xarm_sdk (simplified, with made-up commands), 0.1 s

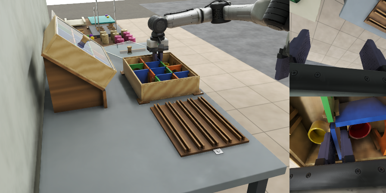R 283 -684 865, 0 1 -100, 97 -26 0, 14. L 436 107 1082, 0 0 -100, 0 -100 0, 94. Base. Camera 1001 388 1330, -45 -76 -46, -85 52 -2
right.set_servo_cartesian([282.8, -684.1, 865.3, -179.7, -0.4, 75.1])
right.set_gripper_position(125)
left.set_servo_cartesian([435.9, 106.9, 1081.8, -180.0, 0.0, 0.0])
left.set_gripper_position(850)
base.move(0.0, 0.0, 0.0)

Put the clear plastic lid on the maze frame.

right.set_servo_cartesian([282.7, -684.1, 881.3, -180.1, 0.0, 75.1])
right.set_gripper_position(179)
base.move(-0.1, 0.0, 0.0)
